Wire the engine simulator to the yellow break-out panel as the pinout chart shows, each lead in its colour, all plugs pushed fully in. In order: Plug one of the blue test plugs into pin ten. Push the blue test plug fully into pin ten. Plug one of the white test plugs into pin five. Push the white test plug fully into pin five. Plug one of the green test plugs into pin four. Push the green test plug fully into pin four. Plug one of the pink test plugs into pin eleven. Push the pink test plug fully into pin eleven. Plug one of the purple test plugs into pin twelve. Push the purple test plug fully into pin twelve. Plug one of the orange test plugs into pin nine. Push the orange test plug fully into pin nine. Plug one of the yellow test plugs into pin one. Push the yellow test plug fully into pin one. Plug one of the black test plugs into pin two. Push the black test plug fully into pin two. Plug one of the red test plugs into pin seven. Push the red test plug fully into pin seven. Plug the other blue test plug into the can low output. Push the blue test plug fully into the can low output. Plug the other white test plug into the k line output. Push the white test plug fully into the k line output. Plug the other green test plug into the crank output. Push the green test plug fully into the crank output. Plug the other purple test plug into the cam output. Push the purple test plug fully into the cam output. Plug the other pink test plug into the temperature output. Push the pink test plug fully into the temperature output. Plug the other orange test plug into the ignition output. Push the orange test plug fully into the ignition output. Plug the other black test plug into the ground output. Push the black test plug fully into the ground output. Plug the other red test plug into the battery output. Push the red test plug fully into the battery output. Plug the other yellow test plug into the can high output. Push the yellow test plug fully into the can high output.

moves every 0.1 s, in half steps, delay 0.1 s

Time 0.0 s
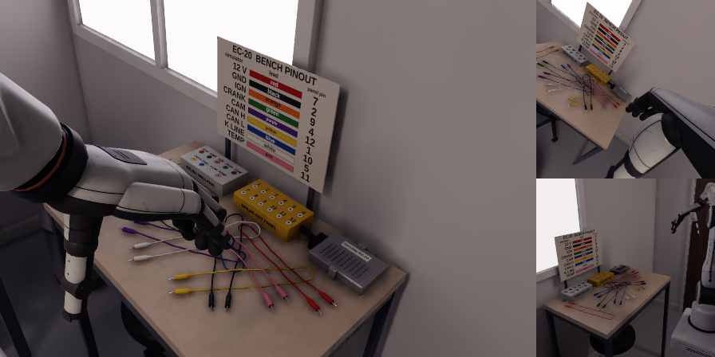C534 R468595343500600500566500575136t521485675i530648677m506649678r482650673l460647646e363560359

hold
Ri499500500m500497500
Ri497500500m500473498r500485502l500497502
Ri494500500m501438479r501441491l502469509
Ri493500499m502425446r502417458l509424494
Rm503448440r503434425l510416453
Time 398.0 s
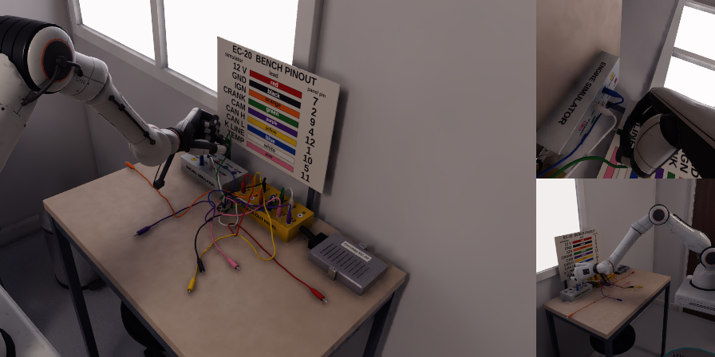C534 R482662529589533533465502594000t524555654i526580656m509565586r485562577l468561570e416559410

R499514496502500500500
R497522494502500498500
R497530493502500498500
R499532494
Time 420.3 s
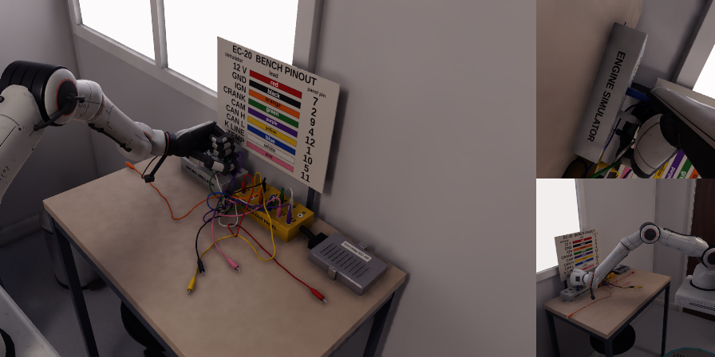C534 R488674521592533477525499597000t524554655i526578657m509564589r486562580l469560572e408582425

R498510498500500498500
R495510495
R497510493
R498510490
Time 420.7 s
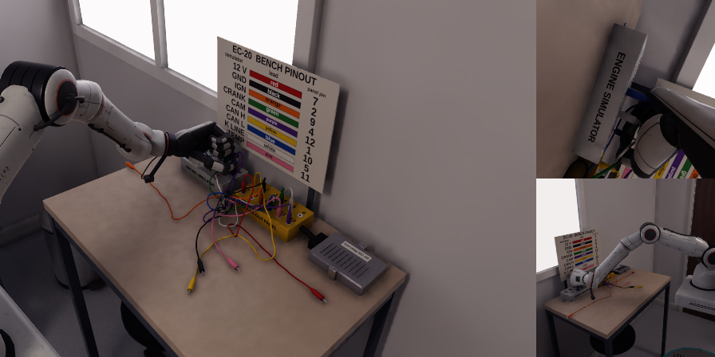C534 R488674521592533477525499597000t524554655i526578657m509564589r486562580l469560572e408582425

R500510492
R501510496
hold
hold
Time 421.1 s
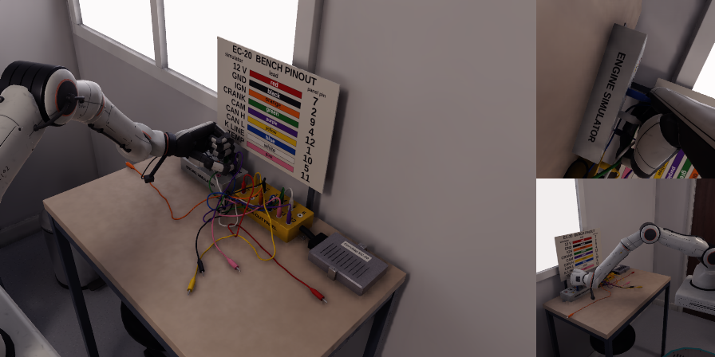C534 R488674521592533477525499597000t524554655i526578657m509564589r486562580l469560572e408582425

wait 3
R501504496500500500500t504524487i505477485m500500501r500499500l501499501
R500498498t502513493i502488492m500497505r500499502l502497503
Rt501500499i500501498m500497509r500498507l501499506
R501496496500500500500t500495500i499506499m499499514r500497508l501498507
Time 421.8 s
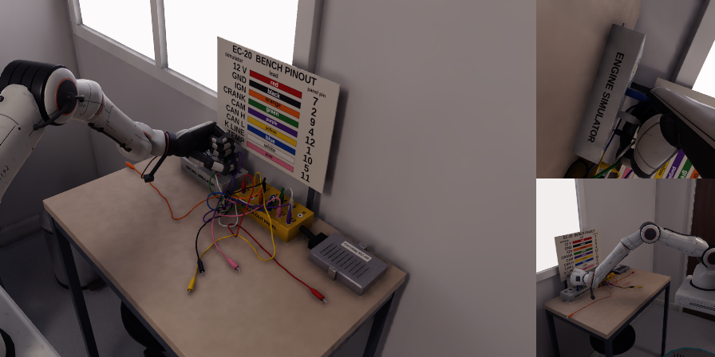C534 R488674521591534477525499597000t524554655i526578657m510562592r486560582l470557574e408581425

R503488495503500507500t500495500i499506500m499501512r500498505
R507480495503500518500t500495501i499505501m499501509r500500503l500499502
R509476494505500524500t500498500i500501500m500502506r500500503l500500502
R507480495505500524500t500501500i500499500m500501502l500500502
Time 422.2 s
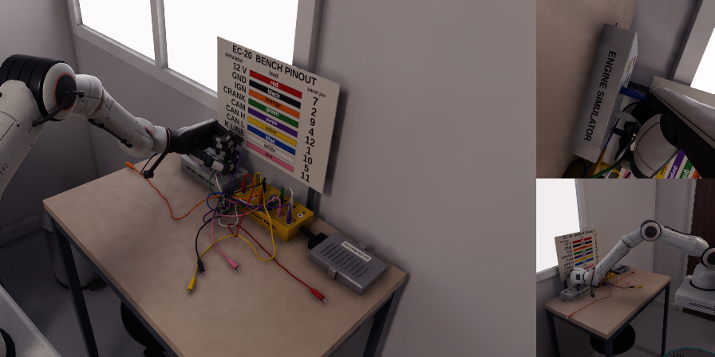C534 R489672520588542478525499597004t524548655i525586657m509561606r486558589l469556580e410575422

R503488495503500516500t500501500m500500499r500500503l501500502
Rm500500498r500500503l501500502
Rr500499502l501500502
Rt500502500i500497500m500500499
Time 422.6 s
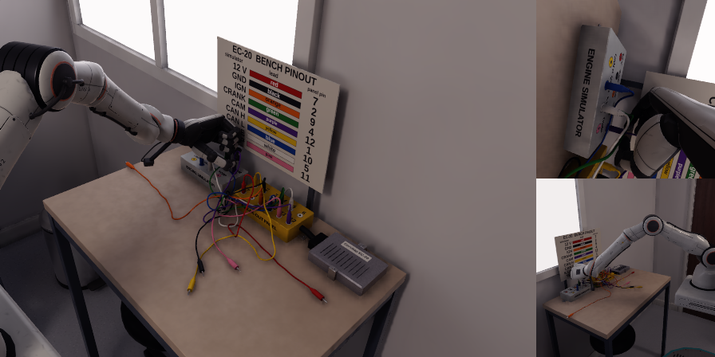C534 R489671520584550479525500597003t524549655i525585657m509562606r486558592l470556583e411572420

Rt500505500i501495500r500499501
Ri501494500
Rt500504500i501494500
Rt500503500i500494500
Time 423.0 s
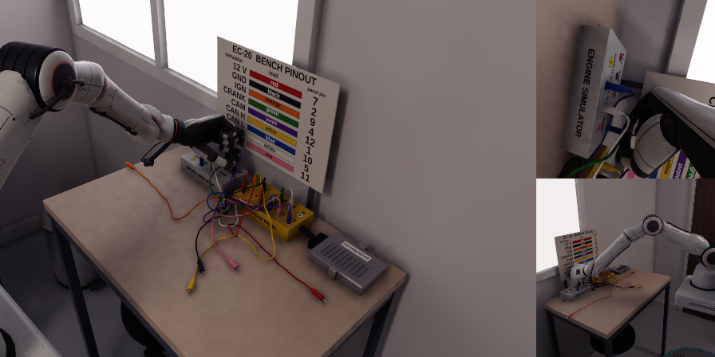C534 R489671520584550479525500597000t524554655i526579658m509562605r486557594l470556584e411572420

Rt501503498i501495497r500500499
Rt502514492i503485491m500500496r500501496l500500497
Rt504523487i505477485m500499495r500500496
Rt504525485i505475483m500500495r500500496l501501496
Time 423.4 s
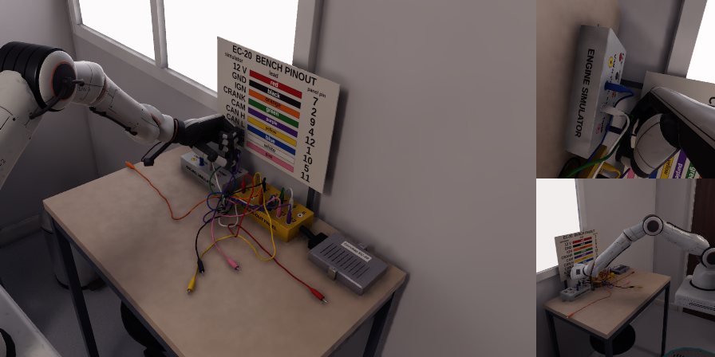C534 R489671520584550479525500597000t525555654i527576656m509562602r486557591l470556582e411572420

Rm500500495r500500496l501501496
Rt503524486i505476484m500500496r500500496
Rm500500496r500501496l500501497
Rm500500496r500501496l500501497
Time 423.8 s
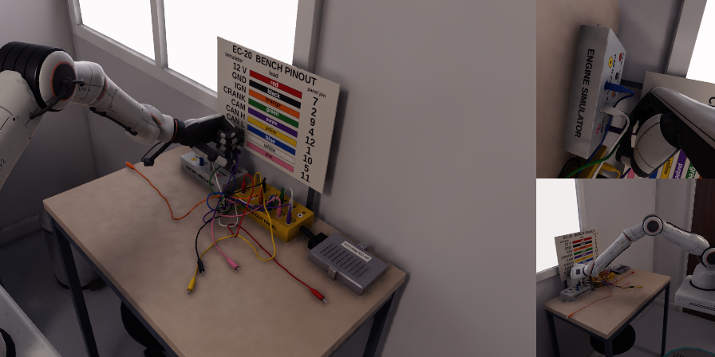C534 R489671520584550479525500597000t525556653i527576656m509562596r486557586l470557577e411572420

Rt503524487
Rt502517491i503483489m500500501r499500501l501499501
R499498496498498500500t501504497i501497496m500501505r499499506l501497504
R497500496t500494501i499506500m500500509r500499505l501497505
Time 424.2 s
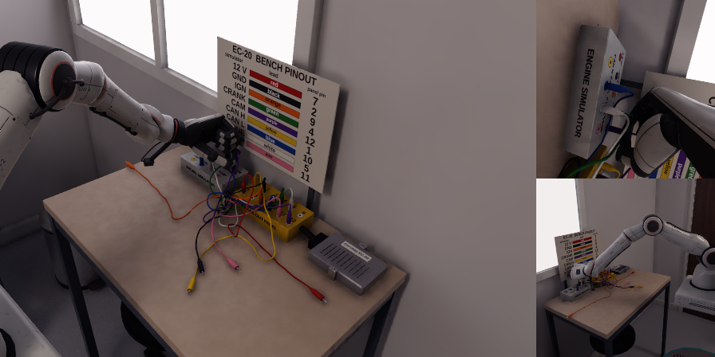C534 R489671520584550479524500597000t525556653i527577656m509562596r486557586l470556578e411572420

R495500497t499493501i498507500m499500509l500499507
R496498499t500502500i500497499r500500505
Rt501515494i502485493m500500499r500501501l500501500
Rt503524489i504477488m500500495r500501497l501501496
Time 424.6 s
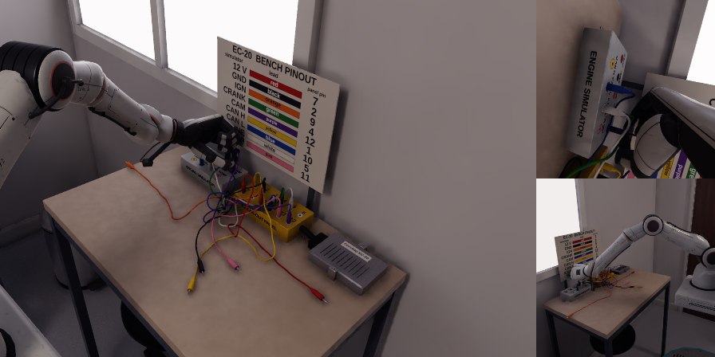C534 R488671520584550479524501597000t525555653i526578655m509561604r486557591l470555584e411572420

Rt503522488i504479488
Rt503520489i504481489m500500495r500500496l501501496
Rt503521488i504480487m500500496r500501496l501501497
Rt503522488i504479487m500500496r499501496l500501497
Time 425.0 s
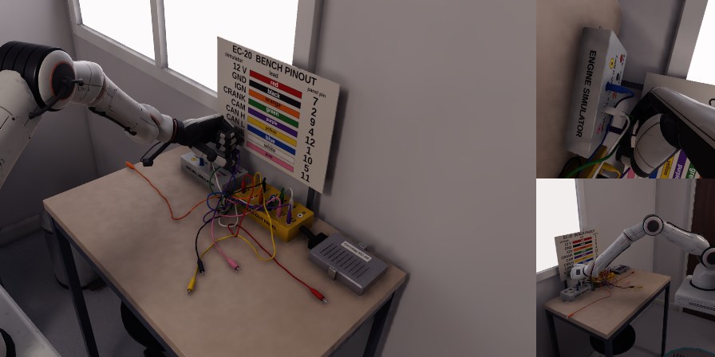C534 R489671520584550479524501597000t525556654i526577655m509562597r486558586l470557578e411572420

Rt503522487m500500496r499501496l500501497
Rt503523487i504479487m500500496r499501496l500501497
Rt504524486i505478486m500500496l500501497
R498502498502500500500i505477486m500501497r500502498
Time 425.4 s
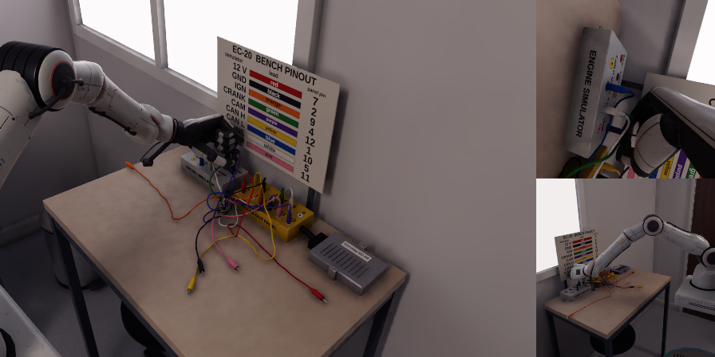C534 R489671520584550479524501597000t525556654i527577656m509562592r486559581l469558574e411572420

R498506498i505477485m500502498l500501498
R497516496
R499526496500502500500t504525485m500501499r499502499
R497534494
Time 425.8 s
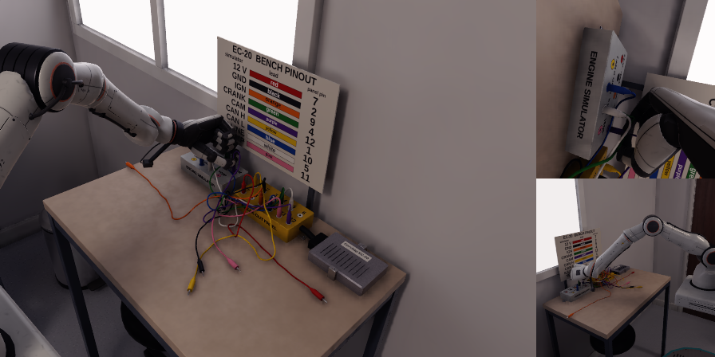C534 R488672521584550479524499597000t523556654i526577656m509564590r486560580l469559572e411573421

R497542493
R496550491
R496558489
R495562487
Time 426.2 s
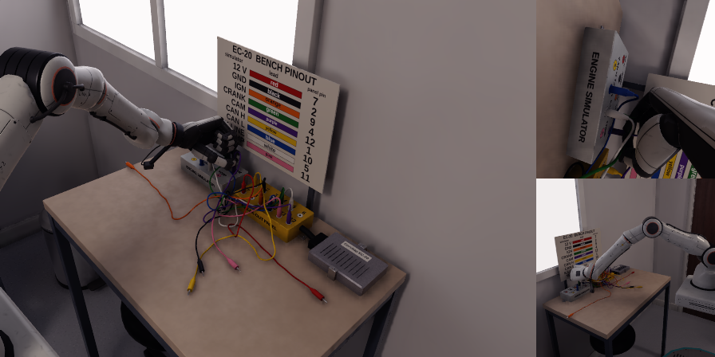C534 R489673521585549480525497597000t520557653i526577655m509564589r485561579l469560572e411575422

R493564487
R493564487
R495564487493500503500
hold
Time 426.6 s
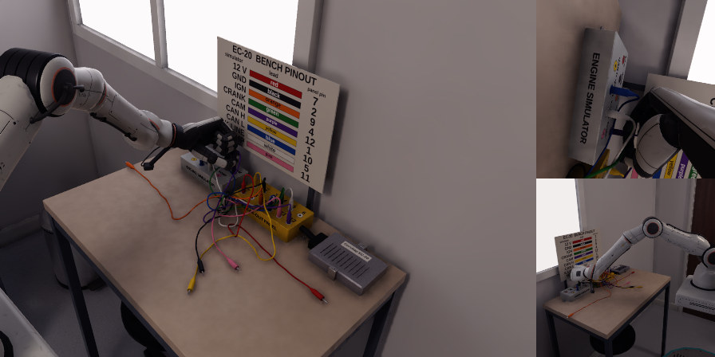C534 R488674521585550481524496597000t518557653i526578655m509564589r485561579l469560572e411575422

R496556489
R498526490
R498504492
R501490494
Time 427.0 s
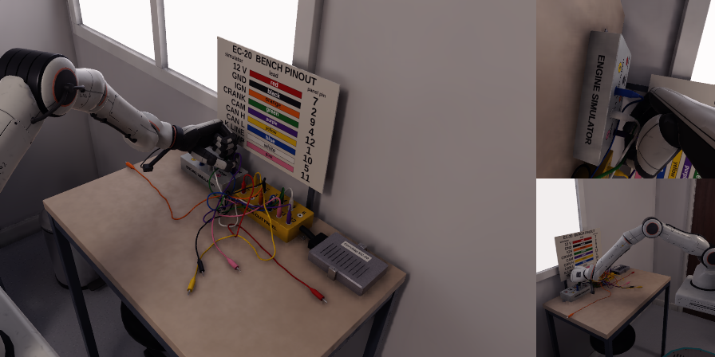C534 R488675521584551480524497597000t515556653i526578656m509564589r485561579l469560572e411575422

R501478494t512524487i505476485
R501476494t510517491i504483490m500500503r500499502l501499502
Rt505504497i501497497m500499506r500498506l502497507
R498488498t502493500i499507500m500496511r501495510l501497510
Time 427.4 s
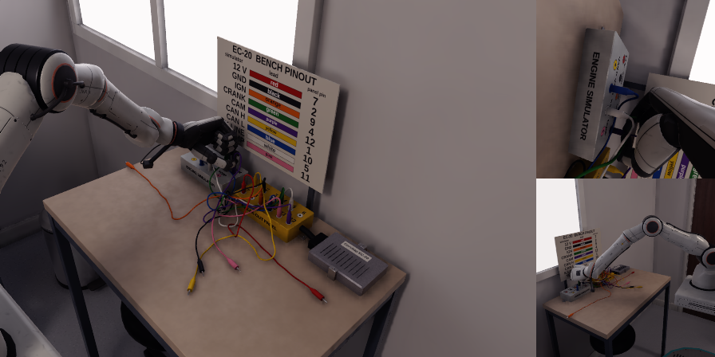C534 R488673520584550479524499597000t524556654i526577656m509563592r485560582l469558575e411573421

Rt501492500i499508500m500499512r500497510l501498508
Rt500492501i499508501m500500508l501499505
R501502496t500497501i500502501m500501505r500500503
Rr500500502l500500502
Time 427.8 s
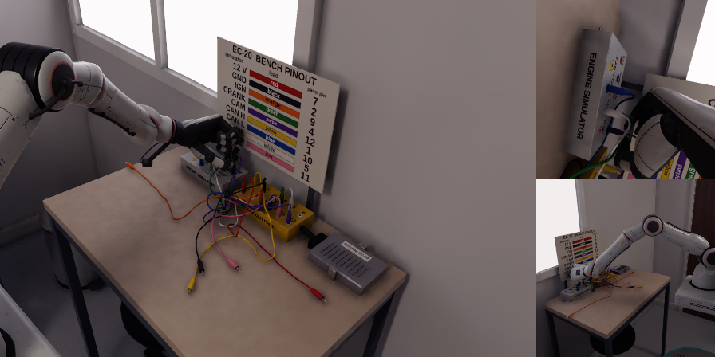C534 R488671521584550479524500597005t525548655i525586656m509561604r486557592l470555584e410572421

Rt500501500l500500501
R501500496
hold
R501500496
hold
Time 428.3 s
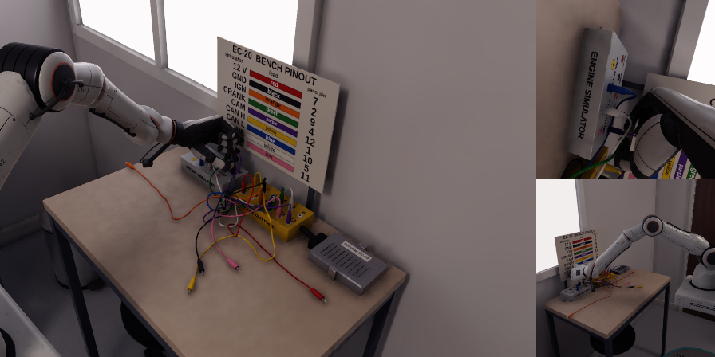C534 R488672520584550479524500597004t525548655i526585657m509561605r486557593l469555585e411573421

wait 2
R496492499
R490484500
R480472502502498498500
R474462503501494496500
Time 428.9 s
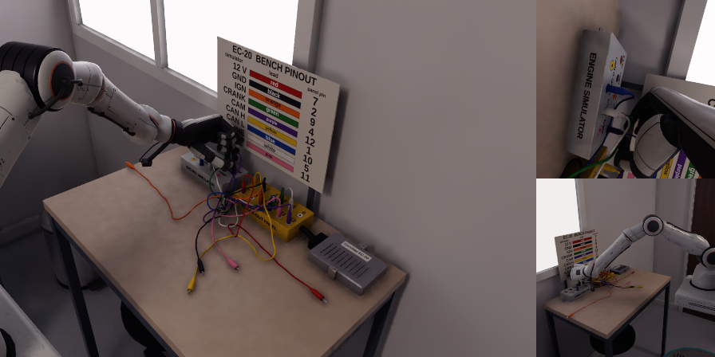C534 R487670521584550479524499597004t525548655i526585657m509561605r486557593l469555585e409571420

R466456503502488489500
R463458499502480481500
R467468488506470477500
R475480476507462472500
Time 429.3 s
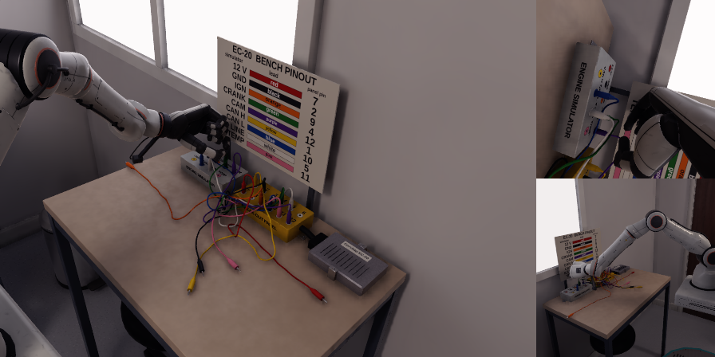C534 R480661522591541491512495599004t525548655i526585657m509562605r486557593l469555585e406563416

R487494462506460477500
R494504448504458481500
R504508438506458489500
R509512433507456497500
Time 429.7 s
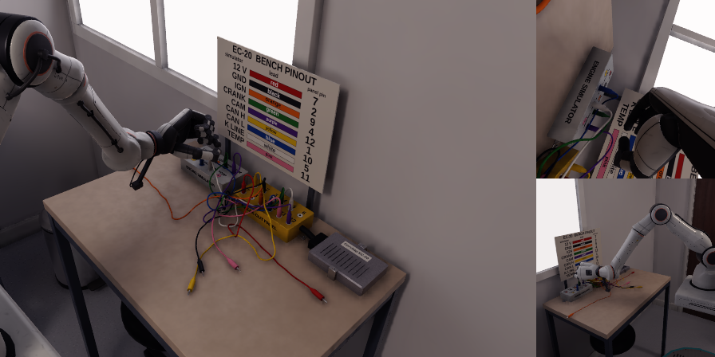C534 R477659515594526522480491598004t525548655i526585657m509562605r486557593l469555585e411556409

R513512430507456503500
R513514428506458511500
R515512428507458517500
R517512430508456521500
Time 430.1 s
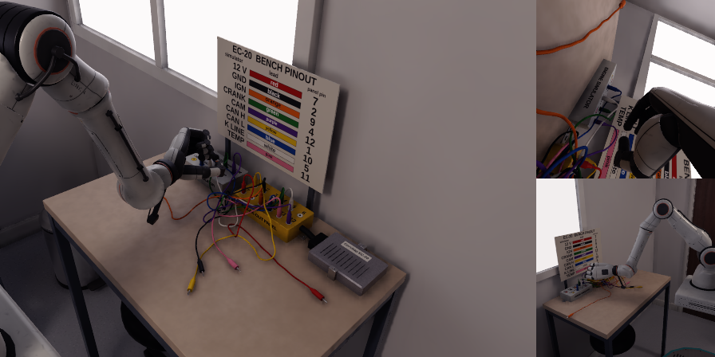C534 R478661502581527552451484586004t525548655i526585657m509562605r486557593l469555585e425552399

R517512431508456523500
R518512433507454523500
R518512433502452522500
R520512433499452518500
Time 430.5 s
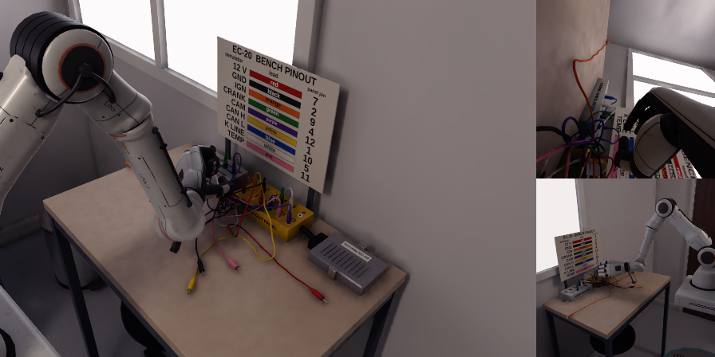C534 R480664490554534577429471564004t525548655i526585657m509562605r486557593l469555585e442554388

R520510437495450515500
R521510439488446511500
R522510443482446503500
R519508450477448496500
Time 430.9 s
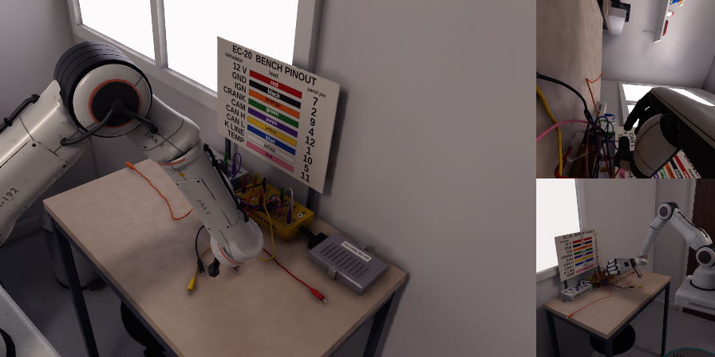C534 R482667477519542589412467535004t525548655i526585657m509562605r486557593l469555585e454561380

R516504456472450491500
R515502460467452488500
R512504465464456484500
R510502468464458481500
